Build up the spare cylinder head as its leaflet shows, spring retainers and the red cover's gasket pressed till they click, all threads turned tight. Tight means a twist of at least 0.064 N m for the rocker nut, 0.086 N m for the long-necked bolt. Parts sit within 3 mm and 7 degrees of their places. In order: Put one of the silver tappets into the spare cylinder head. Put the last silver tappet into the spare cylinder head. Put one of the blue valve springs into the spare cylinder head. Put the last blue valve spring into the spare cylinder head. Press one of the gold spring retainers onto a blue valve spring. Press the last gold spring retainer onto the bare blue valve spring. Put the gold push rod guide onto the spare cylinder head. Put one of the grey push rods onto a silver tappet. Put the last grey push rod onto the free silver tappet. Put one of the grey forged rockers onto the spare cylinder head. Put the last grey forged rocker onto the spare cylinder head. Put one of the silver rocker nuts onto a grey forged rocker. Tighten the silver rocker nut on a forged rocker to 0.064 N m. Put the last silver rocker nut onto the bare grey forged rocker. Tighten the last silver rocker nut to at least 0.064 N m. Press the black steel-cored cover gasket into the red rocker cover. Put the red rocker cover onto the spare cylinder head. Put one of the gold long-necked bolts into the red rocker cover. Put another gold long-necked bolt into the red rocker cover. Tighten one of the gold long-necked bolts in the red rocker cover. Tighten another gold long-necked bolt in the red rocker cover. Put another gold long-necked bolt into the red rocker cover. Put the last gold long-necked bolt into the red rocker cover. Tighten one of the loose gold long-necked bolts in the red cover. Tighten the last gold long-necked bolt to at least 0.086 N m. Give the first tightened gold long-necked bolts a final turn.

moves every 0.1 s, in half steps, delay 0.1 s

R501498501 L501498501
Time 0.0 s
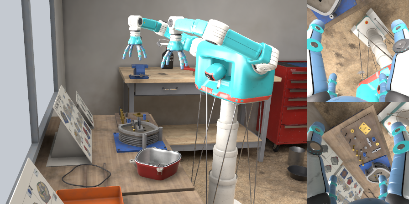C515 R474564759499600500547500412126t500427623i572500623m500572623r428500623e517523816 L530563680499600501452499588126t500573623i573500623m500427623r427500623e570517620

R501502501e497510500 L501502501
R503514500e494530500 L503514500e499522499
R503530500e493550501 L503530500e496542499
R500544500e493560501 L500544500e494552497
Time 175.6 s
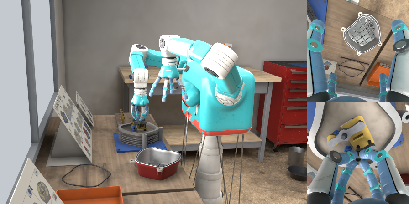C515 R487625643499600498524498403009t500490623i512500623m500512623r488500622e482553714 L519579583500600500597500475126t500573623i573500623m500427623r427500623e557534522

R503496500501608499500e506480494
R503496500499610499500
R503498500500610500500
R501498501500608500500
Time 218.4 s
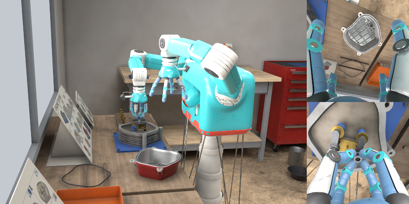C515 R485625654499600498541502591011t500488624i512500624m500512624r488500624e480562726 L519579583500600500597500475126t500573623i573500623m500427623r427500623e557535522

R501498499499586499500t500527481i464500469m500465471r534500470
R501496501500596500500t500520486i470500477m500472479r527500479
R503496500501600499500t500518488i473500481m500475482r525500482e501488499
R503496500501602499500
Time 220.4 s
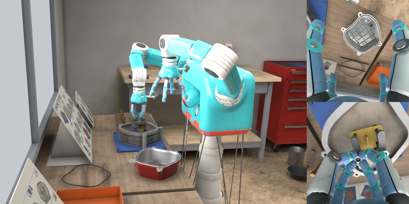C515 R485625654500600498417499444008t500489623i511500623m500511623r489500623e482553724 L519579583500600500597500475126t500573623i573500623m500427623r427500623e557535522

R501496501499552501500t500521486i469500476m500471478r529500477
R501496501500548500500t500523483i466500471m500468474r532500473
R501496501500536500500t500524482i465500469m500467472r533500471
R501498501500500500500i465500470
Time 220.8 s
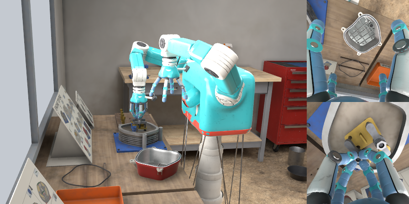C515 R485625654499600498403499475007t500491622i511500623m500512623r489500623e483551724 L519579583500600500597500475126t500573623i573500623m500427623r427500623e557535522

Rt500522484
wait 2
Rt500521485m500465471
Rt500520486i466500472m500466473r532500473
R500496500t500510494i482500489m500482489r518500489
R500494500t500499500i499500500m500500501r501500500
R500488500t500499500i501500500m500501500r499500500
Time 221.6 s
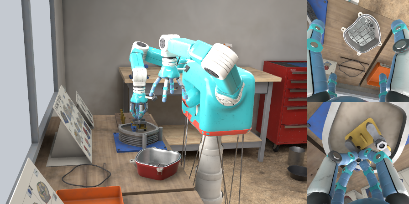C515 R485625654499600498405499469008t500490622i511500623m500512623r488500623e482552724 L519579583500600500597500475126t500573623i573500623m500427623r427500623e557535522

R500480500t500498500i502500500m500503500r498500500
R500468500t500497499i503500499m500503499r497500499
R503460500501500499500t500491500i509500499m500508500r492500500
R503454500503500500500t500483501i517500500m500516500r484500500
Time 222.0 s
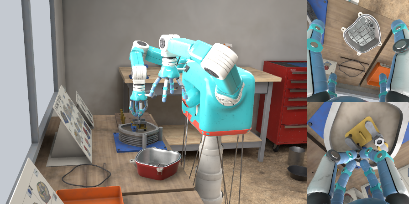C515 R485621654499600498405499469015t500487622i514500623m500515623r486500623e483549725 L519579583500600500597500475126t500573623i573500623m500427623r427500623e557535522

R503452500503500500500t500476501i523500500m500522500r477500500
R501464501t500473501i527500500m500527500r473500500
R500482500t500473500i528500500m500528500r471500500
Rt500481500i521500500m500521500r478500500
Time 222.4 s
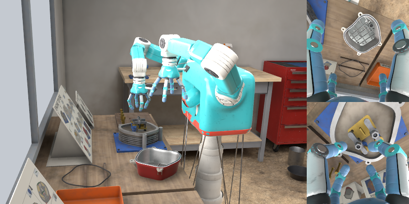C515 R485612654500600500405500469068t500458624i540500624m500540624r461500623e485545725 L519579583500600500597500475126t500573623i573500623m500427623r427500623e557535522

hold
Ri505500499
Rm500502499
hold
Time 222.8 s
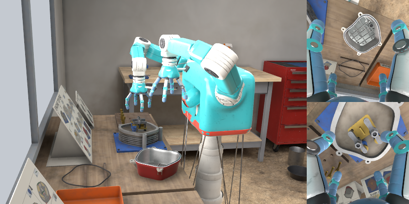C515 R485612654500600500405500469098t500444624i556500623m500556623r443500623e485545725 L519579583500600500597500475126t500573623i573500623m500427623r427500623e557535522

Lt500506498i506500498m500494498r494500498
Lt500517491i517500491m500483491r483500491
Lt500526482i526500482m500474482r474500482
Lt500525479i525500479m500475479r475500479
Li517500483m500483483r483500483
